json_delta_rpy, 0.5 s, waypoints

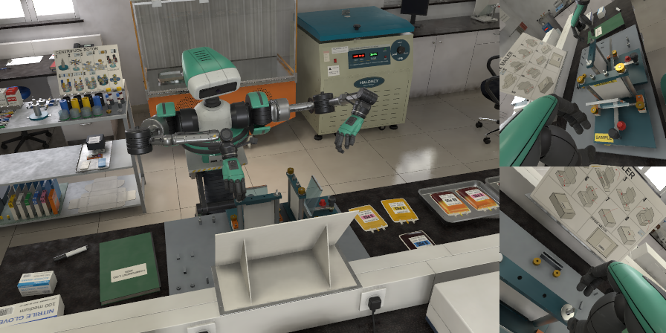R 486 26 242, 2 -2 -100, 100 5 2, 41, tips 15 19 125, 23 75 125, 7 75 126, -10 40 66, -22 39 59. L 385 483 314, 0 0 -100, -50 86 0, 24, tips 15 -27 124, 23 -66 126, 7 -67 125, -10 -40 66, -22 -39 59. Base. Camera 1816 -171 1187, -84 15 -52, 21 98 -4

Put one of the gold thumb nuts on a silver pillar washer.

{"right": {"position": {"x": 58.8, "y": 7.5, "z": -16.2}, "rotation": {"roll": -6.7, "pitch": 0.1, "yaw": 35.0}, "grip": 0.43, "thumb": {"thumb_x": 0.2, "thumb_y": -0.3, "thumb_z": 0.0}, "index": {"index_x": 0.0, "index_y": 0.2, "index_z": 0.0}, "middle": {"middle_x": 0.0, "middle_y": 0.2, "middle_z": 0.0}, "ring": {"ring_x": 0.0, "ring_y": -0.2, "ring_z": -0.3}, "little": {"little_x": 0.0, "little_y": 0.3, "little_z": 0.2}}, "left": {"position": {"x": 0.3, "y": -0.2, "z": -0.1}, "thumb": {"thumb_x": 0.1, "thumb_y": -0.1, "thumb_z": 0.0}, "index": {"index_x": -0.4, "index_y": 0.0, "index_z": 0.0}, "middle": {"middle_x": -0.1, "middle_y": 0.5, "middle_z": -0.1}, "ring": {"ring_x": 0.0, "ring_y": 0.0, "ring_z": 0.1}, "little": {"little_x": 0.4, "little_y": -0.1, "little_z": -0.7}}, "base": {"forward": -0.2, "left": 0.0, "turn_left": 0.0}}
